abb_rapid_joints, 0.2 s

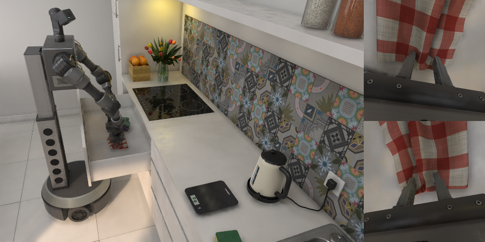R joints 43 6 -123 55 -22 -10 47, 352 -55 26, -1 28 -96, 100 5 0, 37. L joints 42 7 -119 59 -32 -22 53, 343 96 25, 1 -9 -100, -100 -6 0, 37. Torso joints 833. Base. Camera 202 -1917 1323, 31 81 -50, 94 -32 6
T_ROB_R: MoveAbsJ [43.2,5.6,-123.1,55.2,-21.9,-9.8,47.4], vmax, fine, tool0;
T_ROB_R: g_MoveTo 36.9;
T_ROB_L: MoveAbsJ [42.4,7.1,-118.5,58.5,-32.4,-21.8,53.5], vmax, fine, tool0;
T_ROB_L: g_MoveTo 36.7;
Set_torso [832.9];
Set_base [0.0,0.0,0.0];

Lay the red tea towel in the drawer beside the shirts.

T_ROB_R: MoveAbsJ [42.9,6.1,-123.1,56.4,-21.7,-10.8,47.3], vmax, fine, tool0;
T_ROB_R: g_MoveTo 45.9;
T_ROB_L: MoveAbsJ [42.1,7.3,-118.6,59.4,-32.3,-22.6,53.7], vmax, fine, tool0;
T_ROB_L: g_MoveTo 45.7;
